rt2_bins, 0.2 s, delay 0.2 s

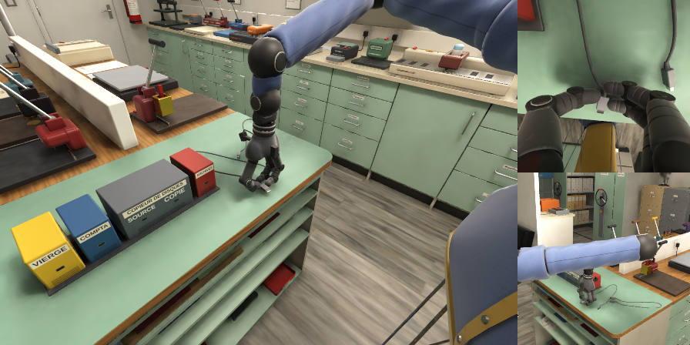R 604 -255 13, 0 7 -100, -29 -96 -7, 7, tips 0 -17 158, 15 8 159, -15 17 160. Camera 340 270 512, 36 -71 -61, -89 -46 1

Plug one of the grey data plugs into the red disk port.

0 128 128 134 126 124 128 255 128 128 128 128 128 128 128 128 128
